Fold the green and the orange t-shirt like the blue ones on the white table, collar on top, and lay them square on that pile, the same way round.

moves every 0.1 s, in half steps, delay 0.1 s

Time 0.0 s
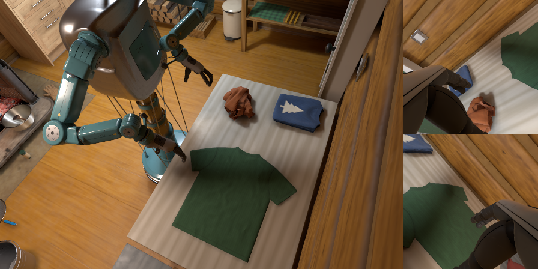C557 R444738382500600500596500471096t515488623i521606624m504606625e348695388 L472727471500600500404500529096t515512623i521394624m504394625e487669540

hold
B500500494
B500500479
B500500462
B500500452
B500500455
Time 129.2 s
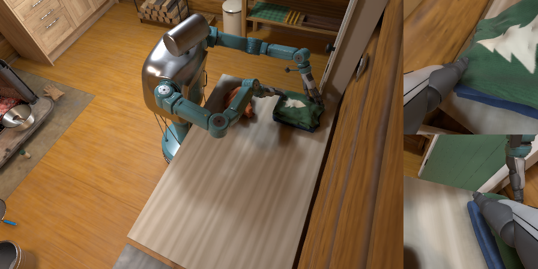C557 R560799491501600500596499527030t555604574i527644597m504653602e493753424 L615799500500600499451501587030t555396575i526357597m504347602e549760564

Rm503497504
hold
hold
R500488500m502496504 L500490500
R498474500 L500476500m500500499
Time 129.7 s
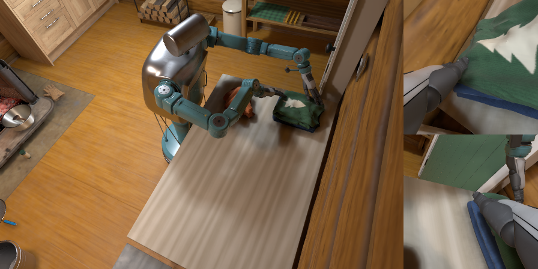C557 R560799491501600500596499527030t555604574i527644597m505654602e493753424 L615799500500600499451501587030t555396575i527357597m504346602e549760564

R497458497 L498460501502500500500
R498448493500502502500m500500499 L497452503m500500499
R497446489500504502500m498503497 L497450505502502500500i500499499
R496452481500506500500 L493454511
R499462461500510500500m499502498 L481460518502508500500
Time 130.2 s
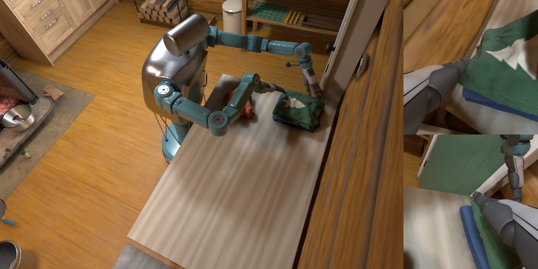C557 R559788490500600500597500526029t555604574i527644597m506651604e494747424 L614789501500600500451500587029t555396575i527357597m504347601e550756565

R505470435498512500500 L468466529500512502500
R512476415500514500500e472482462 L453472540500514502500e503514564
R521480402500516500500 L441476548500514500500
R528484408500516500500 L435484546502514500500
R535490422500514500500 L437488540500514502500
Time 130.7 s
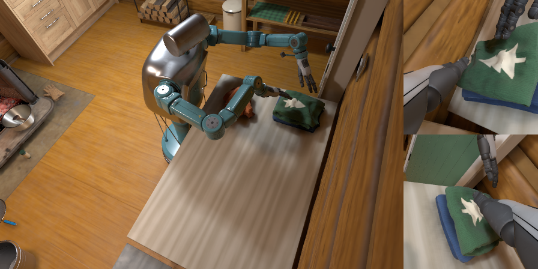C557 R561780472500600500599500515030t555604574i527644597m505653602e488743415 L605780509500600501460500592030t555396575i527356597m504347601e550758578

R544498447500510502500 L437494524500514502500
R547502466498508500500 L433500504500512502500
R549506477498508500500 L425506480501512502500
R549510477500508500500 L419506462501510502500
R544512480500508500500 L420508448500510502500
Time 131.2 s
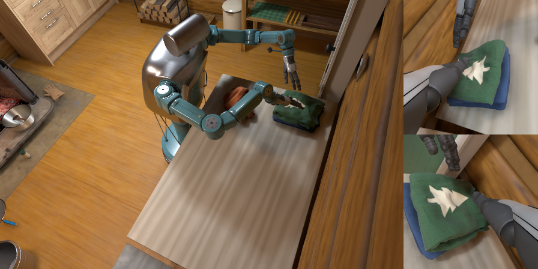C557 R572779459499600500600501505030t555604574i527644597m505653602e489743417 L587779513500600501471499596030t555396575i527356597m504347601e548763589

R537516482499508498500 L429512444500510502500
R528520488 L445518448500508502500
R518528492500502500500 L461526456
R512538495500502500500e503512505 L475538465500502500500
R507546498e500516502 L484550473500502500500
